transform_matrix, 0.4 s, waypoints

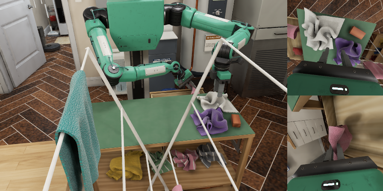R 281 328 801, 1 66 -75, 0 -75 -66, 13. L 600 343 960, 0 0 -100, 100 -2 0, 41. Base. Camera 1498 -81 1531, -85 7 -53, 10 99 -4
right matrix: 1.000 -0.004 0.014 0.281 -0.013 -0.748 0.664 0.328 0.008 -0.664 -0.748 0.801; gripper: 0.013
left matrix: 0.017 1.000 -0.004 0.600 1.000 -0.017 -0.002 0.343 -0.002 -0.004 -1.000 0.960; gripper: 0.041
base: 0.000 0.000 0.000

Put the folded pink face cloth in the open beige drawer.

right matrix: 1.000 0.005 0.015 0.320 -0.007 -0.723 0.691 0.322 0.014 -0.691 -0.723 0.791; gripper: 0.007
left matrix: 0.017 1.000 -0.004 0.600 1.000 -0.017 -0.001 0.343 -0.001 -0.004 -1.000 0.960
